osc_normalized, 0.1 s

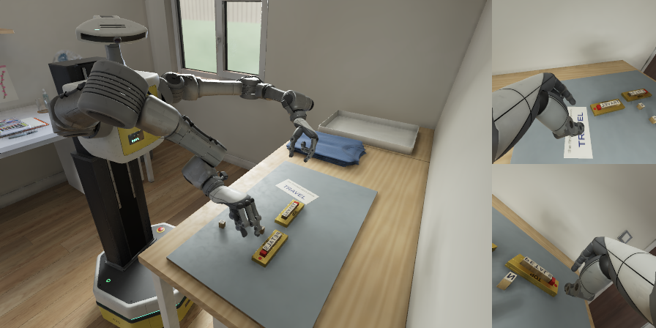R 662 -199 96, 48 -24 -84, 83 -16 53, 17, tips 15 27 134, 16 73 135, 7 47 80, -11 43 71. L 694 191 152, -13 -55 -82, -99 17 4, 26, tips 14 -21 134, 16 -81 135, 7 -47 80, -11 -43 71. Base. Camera 863 -708 622, -34 80 -50, 91 41 2

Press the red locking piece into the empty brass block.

done
